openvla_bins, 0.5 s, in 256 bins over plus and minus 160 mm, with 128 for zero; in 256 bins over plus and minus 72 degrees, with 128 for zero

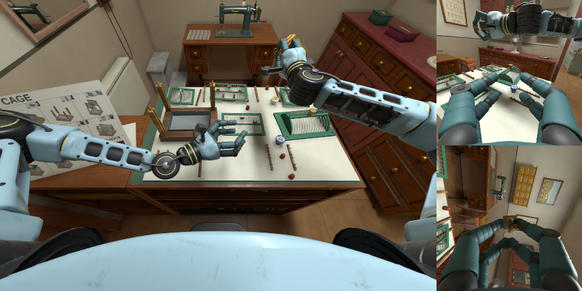R 223 -320 492, 2 -80 59, -17 -59 -79, 12, tips 18 -14 130, 19 15 130, -19 3 130, -19 -6 130. L 57 -39 443, 86 -41 31, 52 68 -53, 34, tips 19 25 131, 19 -25 131, -19 -25 131, -19 25 131. Base. Head 0 57. Camera 539, 0 -54 -84

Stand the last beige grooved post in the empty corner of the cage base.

114 174 136 73 117 137 0 128 129 127 128 127 126 128 127 126 128 129 126 140 124 135 133 121 120 77 128 128 128 128 128 128 128 128 128 128 128 128 128 128 128 128 128
